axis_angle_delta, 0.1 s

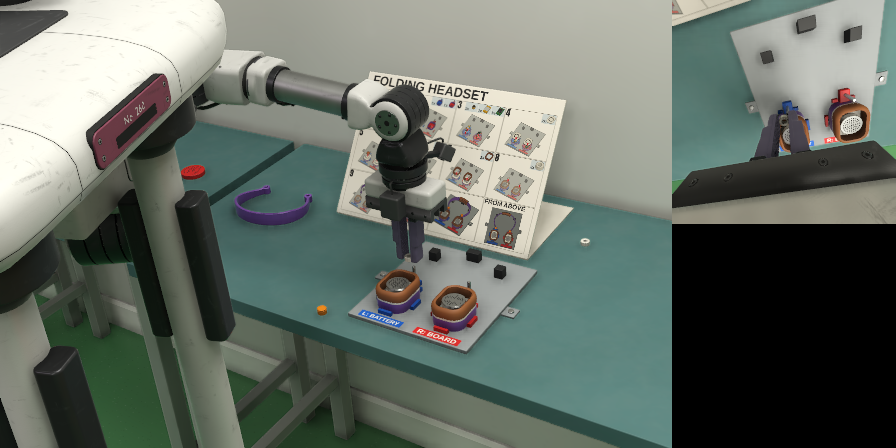R 524 -300 804, 0 0 -100, -33 -94 0, 14. Base. Camera -642 -601 1546, 82 29 -49, 27 -96 -10

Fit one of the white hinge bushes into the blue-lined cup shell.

position: 0.0 -0.5 -0.5; rotation: -0.95 -0.28 0.11 0.2; gripper: 1.0
